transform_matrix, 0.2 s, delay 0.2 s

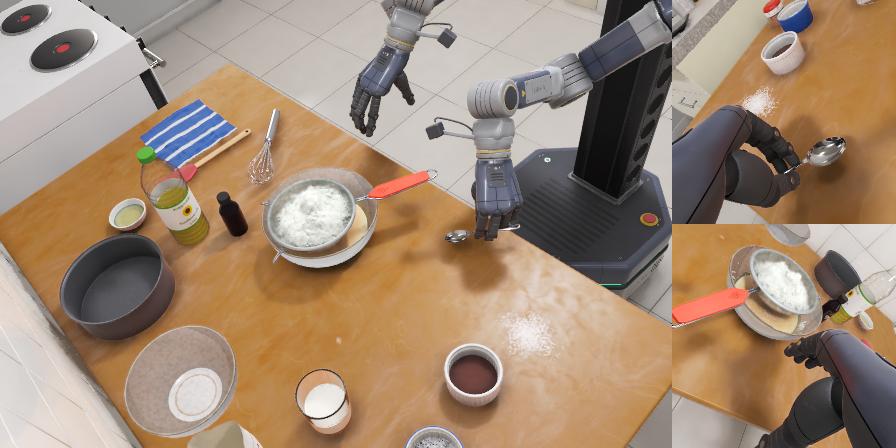R 579 -122 144, 0 0 -100, 100 0 0, 96, tips 15 -12 123, 21 106 124, 4 106 125, -13 107 122, -28 104 102. L 613 161 51, 14 -2 -99, -59 -80 -7, 2, tips 16 -38 125, 24 -55 126, 6 -55 125, -10 -41 60, -22 -40 55. Camera 1116 610 928, -28 -58 -77, -77 61 -18
right matrix: 0.000 1.000 -0.002 0.579 1.000 0.000 0.001 -0.122 0.001 -0.002 -1.000 0.144; gripper: 0.096; thumb: 0.015 -0.012 0.123; index: 0.021 0.106 0.124; middle: 0.004 0.106 0.125; ring: -0.013 0.107 0.122; little: -0.028 0.104 0.102
left matrix: 0.795 -0.591 0.137 0.613 -0.594 -0.804 -0.016 0.161 0.120 -0.068 -0.990 0.051; gripper: 0.002; thumb: 0.016 -0.038 0.125; index: 0.024 -0.055 0.126; middle: 0.006 -0.055 0.125; ring: -0.010 -0.041 0.060; little: -0.022 -0.040 0.055

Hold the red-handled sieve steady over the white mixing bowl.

right matrix: -0.009 1.000 0.001 0.579 1.000 0.009 -0.008 -0.122 -0.008 0.001 -1.000 0.144; thumb: 0.015 -0.008 0.124; index: 0.021 0.102 0.125; middle: 0.004 0.102 0.125; ring: -0.013 0.103 0.122; little: -0.028 0.101 0.104
left matrix: 0.790 -0.598 0.136 0.615 -0.602 -0.798 -0.008 0.163 0.114 -0.075 -0.991 0.051; gripper: 0.000; thumb: 0.015 -0.045 0.123; index: 0.024 -0.052 0.126; middle: 0.006 -0.051 0.124; little: -0.021 -0.040 0.055
